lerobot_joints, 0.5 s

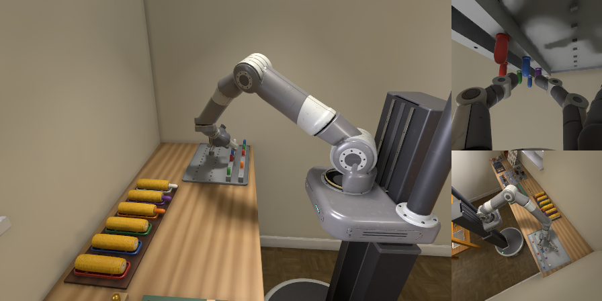R joints 22 53 -21 87 -57 57 14, 442 -539 90, -41 -61 -68, 83 -56 0, 26, tips 0 -26 176, 30 125 157, 0 24 178, -30 125 157. Torso joints 809. Base. Camera 413 692 660, 4 -90 -43, -100 -4 1
{"j1.pos": 22.4, "j2.pos": 53.4, "j3.pos": -20.9, "j4.pos": 87.0, "j5.pos": -57.2, "j6.pos": 56.9, "j7.pos": 14.1, "grip.pos": 17, "thumb_x.pos": 0.0, "thumb_y.pos": -25.7, "thumb_z.pos": 175.5, "index_x.pos": 30.3, "index_y.pos": 124.8, "index_z.pos": 157.0, "middle_x.pos": 0.0, "middle_y.pos": 23.7, "middle_z.pos": 178.1, "ring_x.pos": -30.3, "ring_y.pos": 124.7, "ring_z.pos": 157.0, "t1.pos": 809.4, "forward.pos": 0.0, "left.pos": 0.0, "turn_left.pos": 0.0}

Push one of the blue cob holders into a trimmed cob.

{"j1.pos": 23.9, "j2.pos": 56.1, "j3.pos": -21.1, "j4.pos": 86.1, "j5.pos": -57.0, "j6.pos": 54.2, "j7.pos": 15.7, "grip.pos": 11, "thumb_x.pos": 0.0, "thumb_y.pos": -21.7, "thumb_z.pos": 175.5, "index_x.pos": 30.3, "index_y.pos": 124.8, "index_z.pos": 157.2, "middle_x.pos": 0.0, "middle_y.pos": 18.7, "middle_z.pos": 178.1, "ring_x.pos": -30.3, "ring_y.pos": 125.9, "ring_z.pos": 156.5, "t1.pos": 809.4, "forward.pos": 0.0, "left.pos": 0.0, "turn_left.pos": 0.0}
